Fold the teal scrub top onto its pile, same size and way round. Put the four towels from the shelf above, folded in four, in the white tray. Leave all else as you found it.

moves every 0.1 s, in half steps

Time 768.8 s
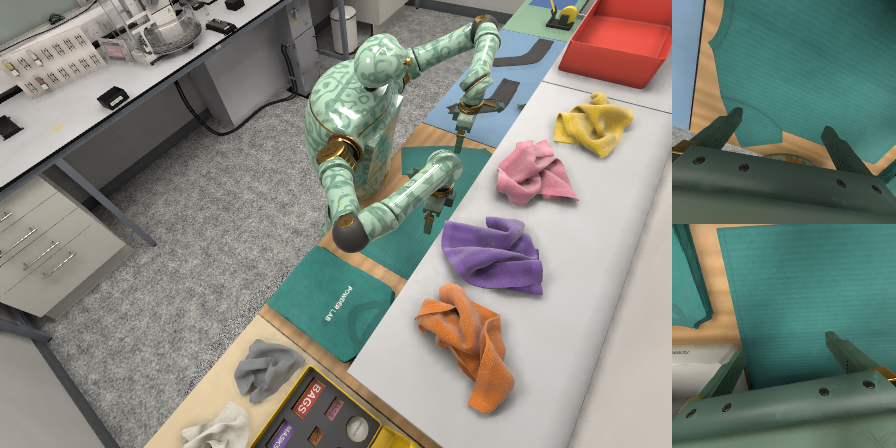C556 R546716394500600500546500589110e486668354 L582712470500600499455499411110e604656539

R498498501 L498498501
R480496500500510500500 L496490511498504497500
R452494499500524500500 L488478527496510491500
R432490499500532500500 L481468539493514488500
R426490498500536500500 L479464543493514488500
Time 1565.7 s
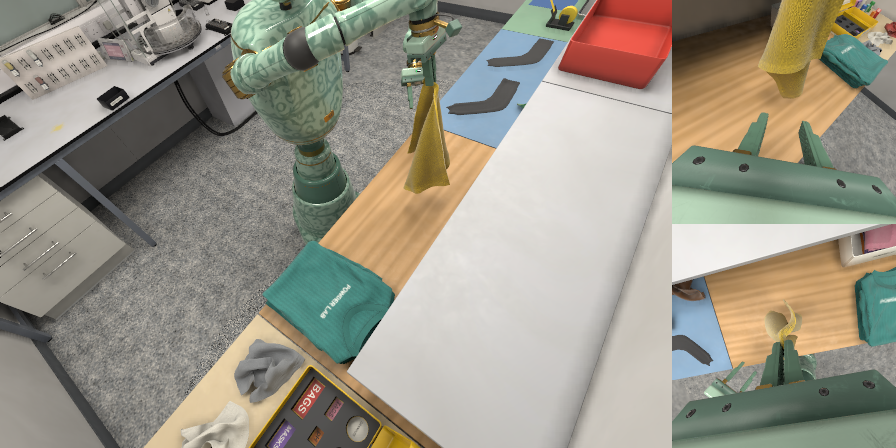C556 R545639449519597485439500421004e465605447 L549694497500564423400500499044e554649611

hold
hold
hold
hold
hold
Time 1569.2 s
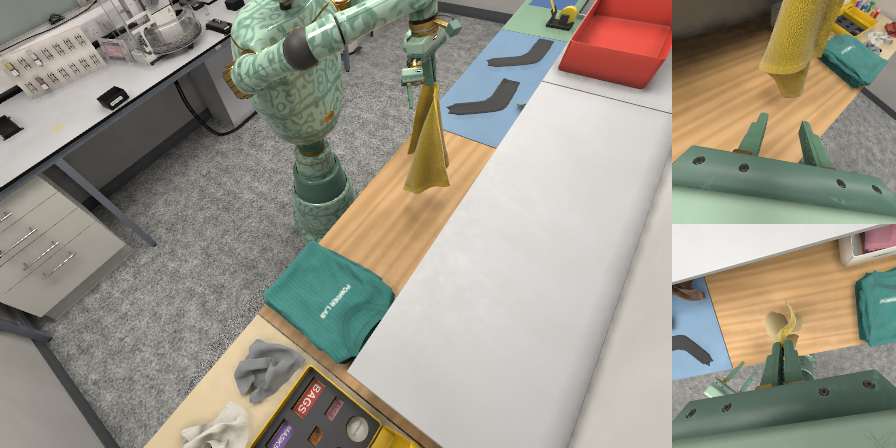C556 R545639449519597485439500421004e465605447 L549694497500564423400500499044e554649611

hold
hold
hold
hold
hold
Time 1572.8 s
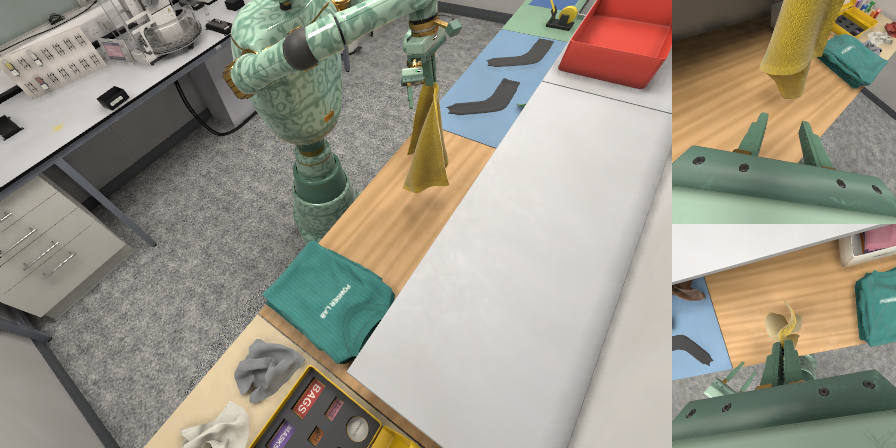C556 R545639449519597485439500421004e465605447 L549694497500564423400500499044e554649611

hold
hold
hold
hold
hold
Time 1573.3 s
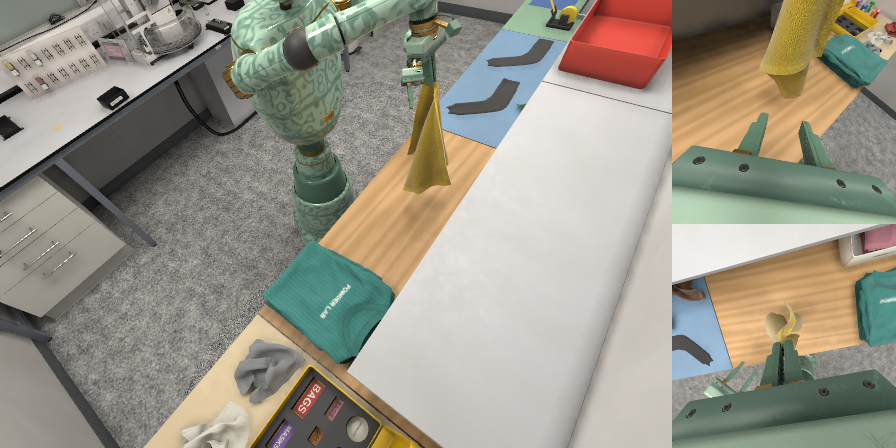C556 R545639449519597485439500421004e465605447 L549694497500564423400500499044e554649611

hold
hold
hold
hold
hold
hold
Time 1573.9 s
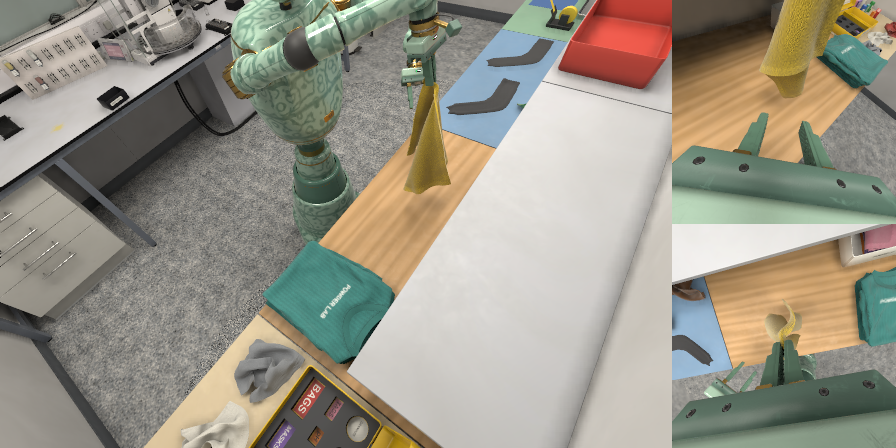C556 R545639449519597485439500421004e465605447 L549694497500564423400500499044e554649611

hold
hold
hold
hold
hold
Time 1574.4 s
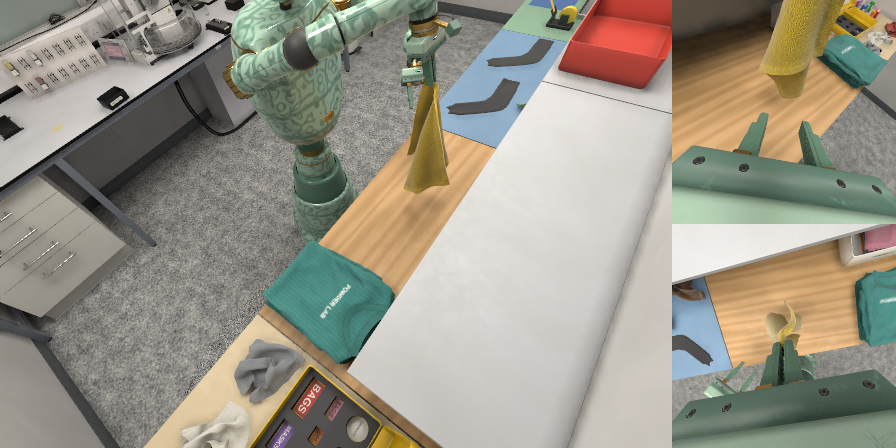C556 R545639449519597485439500421004e465605447 L549694497500564423400500499044e554649611

hold
hold
hold
hold
hold
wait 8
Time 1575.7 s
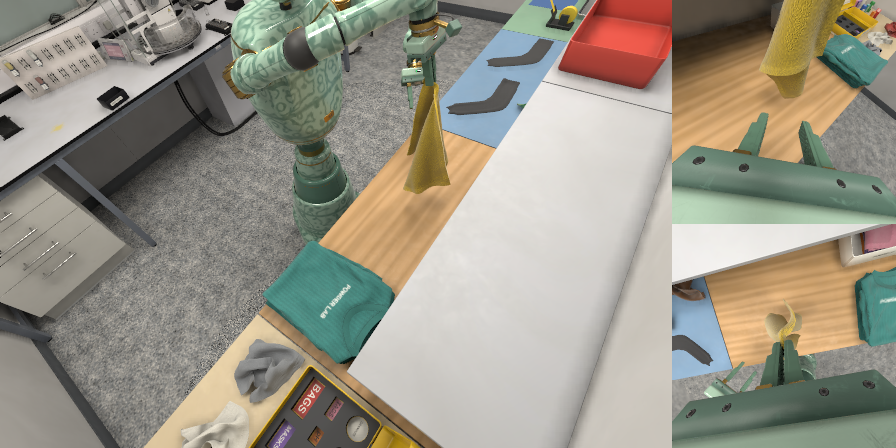C556 R545639449519597485439500421004e465605447 L549694497500564423400500499044e554649611

hold
hold
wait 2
R498498501498488501500 L500504503
R500498500497476502500 L500510507497500500500
R500498500496472501500 L500514510
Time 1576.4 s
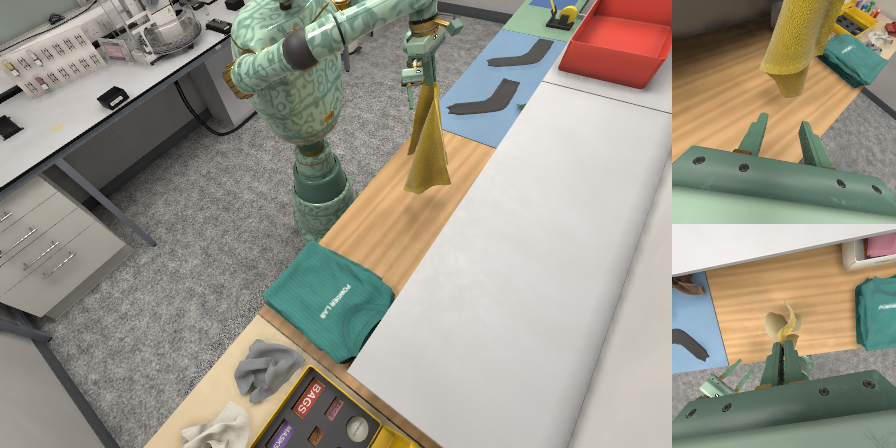C556 R545639449519597486446499416004e465605447 L549695498500564423400500499044e554650612

R498498501496472501500 L500514510
R498498501496472501500 L499512508497500500500
R499500498497470502500 L499512508
R500500500498470501500 L500514510
R500498500498470501500 L502514509498500501500
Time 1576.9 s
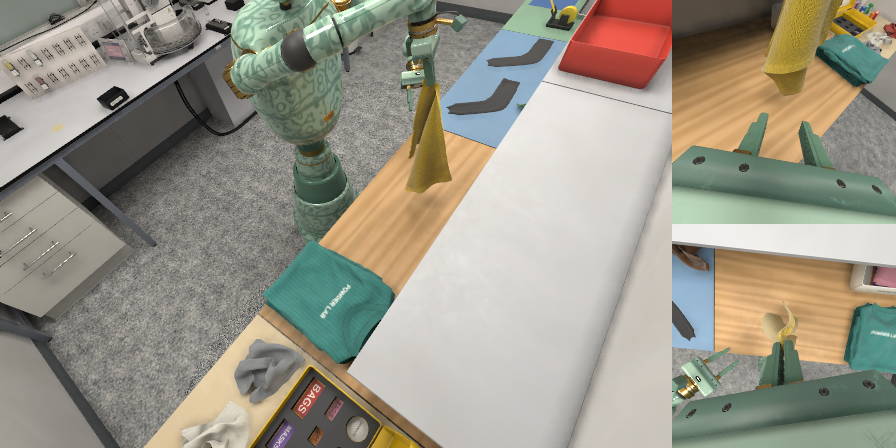C556 R545639449522597488470495405004e464605445 L549699500501562422400500499044e553651615

R498498501496470501500 L502514509497500500500
R498498501496472501500 L500512510
R498498501496472501500 L499512508497498500500
R500498500497470502500 L500512507
R500500500497470502500 L500514507498500501500
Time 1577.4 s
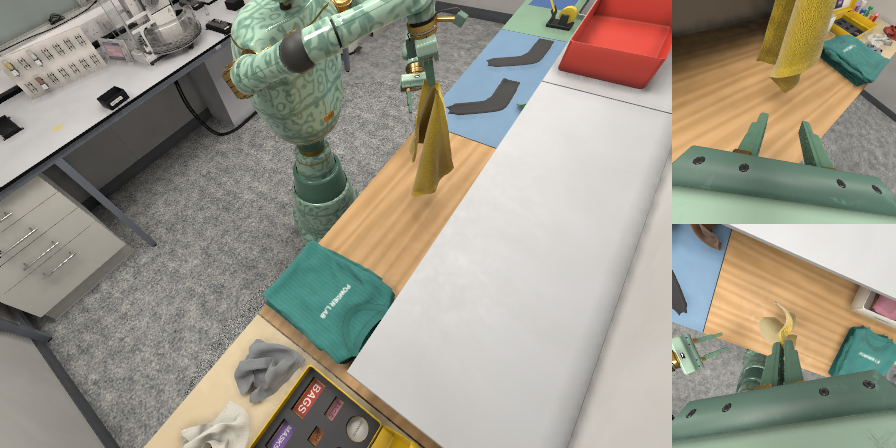C556 R545639449523597491496492400004e463605445 L550703502501560420400500499044e552653617

R498500501496472501500 L502514509
R498498501496472501500 L500512510497500500500
R497498500497470502500 L500512510
R498498501497470502500 L499512508497500500500
R500500500496472501500 L500514507
